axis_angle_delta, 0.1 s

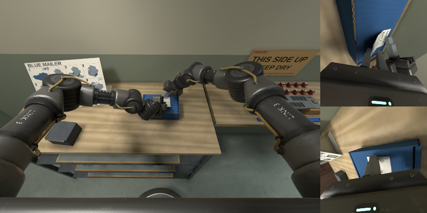R 699 -24 91, 18 53 -83, -2 -84 -54, 0. L 607 -22 109, 65 -36 -66, 71 -2 71, 16. Base. Head 0 52. Camera 125 0 712, 62 0 -79, 0 -100 0

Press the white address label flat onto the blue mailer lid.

right position: -0.1 0.0 -0.3; rotation: -0.62 0.78 -0.14 0.2; gripper: 0.4
left position: 0.0 0.0 0.0
base: 0.0 0.0 0.0
